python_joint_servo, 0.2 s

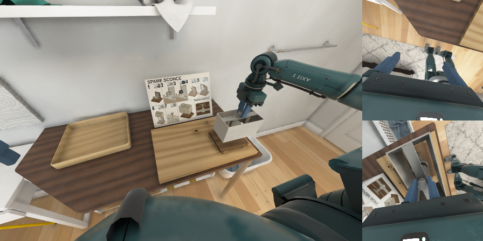R joints 94 76 -90 102 -88 94 -54, 421 -411 234, 0 0 -100, -98 18 0, 24. L joints 114 72 -79 125 -63 112 -121, 311 292 379, 0 0 -100, 0 -100 0, 110. Torso joints 459. Base. Camera 108 -26 573, 70 -23 -68, -31 -95 0
right.servo_j([1.646, 1.324, -1.572, 1.781, -1.538, 1.639, -0.936])
right.gripper.move(0.024)
left.servo_j([1.989, 1.255, -1.385, 2.174, -1.106, 1.960, -2.116])
left.gripper.move(0.110)
torso.move(0.459)
base.move(0.000, 0.000, 0.000)

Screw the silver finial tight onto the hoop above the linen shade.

right.servo_j([1.629, 1.317, -1.552, 1.777, -1.540, 1.642, -0.471])
right.gripper.move(0.014)
left.servo_j([1.988, 1.255, -1.386, 2.173, -1.108, 1.959, -2.118])
